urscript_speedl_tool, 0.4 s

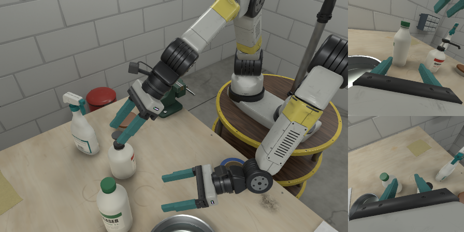R -149 509 500, -63 71 -31, -45 -1 89, 56. L -17 671 409, -96 29 -3, -2 2 100, 87. Camera 791, 1 67 74, 100 -1 0

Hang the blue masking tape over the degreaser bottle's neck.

speedl(in_tool([0.002, 0.147, -0.067, 0.00, 0.00, 0.00]), a=5) # right
rq_move(126) # right
speedl(in_tool([-0.086, 0.090, -0.186, -0.20, -0.51, 0.13]), a=5) # left
rq_move(96) # left
